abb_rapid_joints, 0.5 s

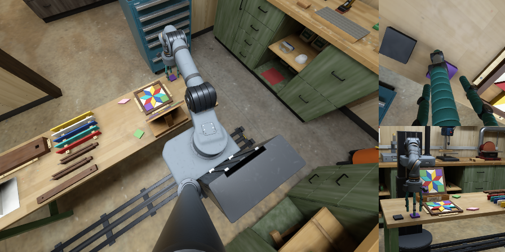R joints 18 -8 77 50 -17 63 74, 697 -138 37, 0 0 -100, -98 20 0, 78. Torso joints 812. Base. Camera -12 139 839, 31 -19 -93, -52 -85 0
MoveAbsJ [18.2,-7.7,76.5,49.8,-16.8,62.8,74.3], vmax, fine, tool0;
g_MoveTo 77.8;
Set_torso [811.5];
Set_base [0.0,0.0,0.0];

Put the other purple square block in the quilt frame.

MoveAbsJ [17.7,-7.0,79.2,47.1,-16.8,62.8,74.6], vmax, fine, tool0;
Set_base [0.0,0.1,0.0];
